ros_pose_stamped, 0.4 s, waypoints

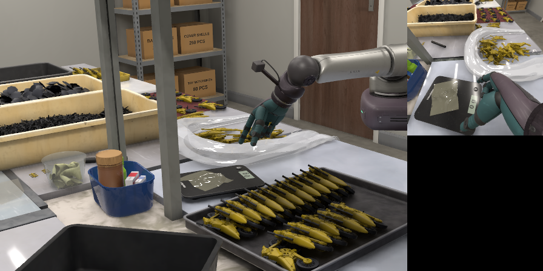R 469 523 109, 41 41 -81, 40 -88 -24, 73, tips 15 -12 123, 15 107 123, 6 43 74, -9 40 66, -21 39 59. Camera 267 1987 570, 20 -94 -29, -98 -20 -4
pose: {position: {x: 0.4692, y: 0.5231, z: 0.1095}, orientation: {x: -0.938, y: -0.165, z: -0.251, w: 0.175}}
gripper: {position: 0.0726}
thumb: {thumb_x: 0.0150, thumb_y: -0.0124, thumb_z: 0.1227}
index: {index_x: 0.0150, index_y: 0.1068, index_z: 0.1232}
middle: {middle_x: 0.0063, middle_y: 0.0435, middle_z: 0.0742}
ring: {ring_x: -0.0094, ring_y: 0.0395, ring_z: 0.0660}
little: {little_x: -0.0212, little_y: 0.0386, little_z: 0.0594}

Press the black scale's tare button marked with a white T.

pose: {position: {x: 0.4362, y: 0.4820, z: 0.1848}, orientation: {x: -0.938, y: -0.164, z: -0.251, w: 0.174}}
gripper: {position: 0.0728}
thumb: {thumb_x: 0.0149, thumb_y: -0.0133, thumb_z: 0.1230}
index: {index_x: 0.0152, index_y: 0.1061, index_z: 0.1234}
middle: {middle_x: 0.0062, middle_y: 0.0438, middle_z: 0.0736}
ring: {ring_x: -0.0095, ring_y: 0.0395, ring_z: 0.0655}
little: {little_x: -0.0210, little_y: 0.0386, little_z: 0.0594}
